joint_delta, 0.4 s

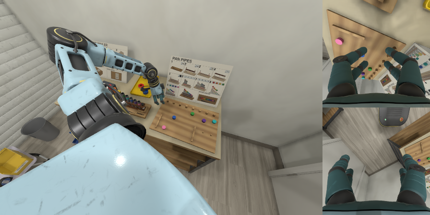R joints -12 123 35 120 128 -90 -46, 365 -262 406, 0 0 -100, 0 100 0, 112, tips 19 -66 131, 19 66 131, -19 66 131, -19 -66 131. L joints 13 103 -43 112 -80 45 63, 381 434 127, 19 -16 -97, 61 80 -1, 38, tips 18 27 131, 19 -27 131, -19 -27 131, -19 27 131. Torso joints 726. Base. Head 52 53. Camera 98 59 659, 37 48 -80, 79 -61 0

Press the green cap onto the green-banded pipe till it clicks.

R500499499500500500499500 L608142546419177733749501i500500500m500500499r500500500 B500500500 E499500
